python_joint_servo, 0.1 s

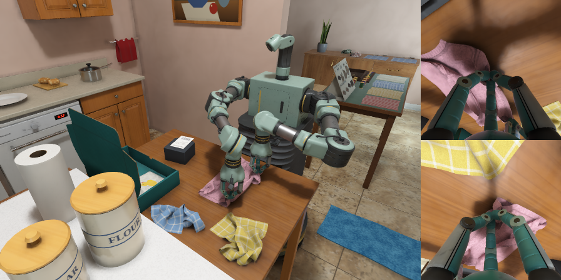R joints 97 -10 -109 46 -100 97 -66, 584 82 44, 0 0 -100, 0 -100 0, 0, tips 0 -2 147, 7 4 147, -7 4 148. L joints 84 29 -82 125 -132 121 150, 381 92 51, 0 0 -100, -10 99 0, 1, tips 0 6 148, 6 -7 148, -9 -5 146. Torso joints 257. Base. Camera 1204 470 710, -68 -54 -50, -61 79 -1
right.servo_j([1.701, -0.175, -1.903, 0.812, -1.743, 1.685, -1.146])
right.gripper.move(0.000)
right.move_thumb(0.000, -0.002, 0.147)
right.move_index(0.007, 0.004, 0.147)
right.move_middle(-0.007, 0.004, 0.148)
left.servo_j([1.471, 0.506, -1.423, 2.178, -2.309, 2.110, 2.614])
left.gripper.move(0.001)
left.move_thumb(0.000, 0.006, 0.148)
left.move_index(0.006, -0.007, 0.148)
left.move_middle(-0.009, -0.005, 0.146)
torso.move(0.257)
base.move(0.000, 0.000, 0.000)

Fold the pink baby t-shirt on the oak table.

right.servo_j([1.722, -0.154, -1.899, 0.843, -1.739, 1.694, -1.142])
right.gripper.move(0.049)
right.move_thumb(0.000, 0.028, 0.123)
right.move_index(-0.030, -0.017, 0.111)
right.move_middle(0.030, -0.018, 0.110)
left.servo_j([1.499, 0.475, -1.413, 2.161, -2.283, 2.121, 2.586])
left.gripper.move(0.047)
left.move_thumb(0.000, -0.028, 0.123)
left.move_index(-0.032, 0.018, 0.109)
left.move_middle(0.026, 0.015, 0.113)
base.move(0.000, 0.000, 0.001)
